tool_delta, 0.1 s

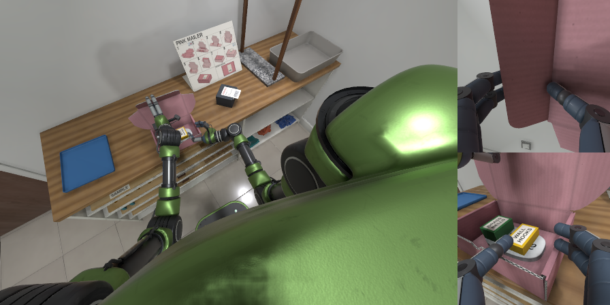R -190 700 474, -83 24 51, 52 -1 85, 53, tips 0 -36 146, 12 34 147, -12 34 147. L -359 552 520, -48 -22 85, -19 97 15, 47, tips 0 26 145, 12 -40 147, -12 -37 147. Base. Camera 1593, 0 90 43, 100 0 0

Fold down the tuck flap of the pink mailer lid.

R496500501500499501501t500500499i500500500m500502501 L501507495522498503495t500496501i500501499m500501500 B500500500
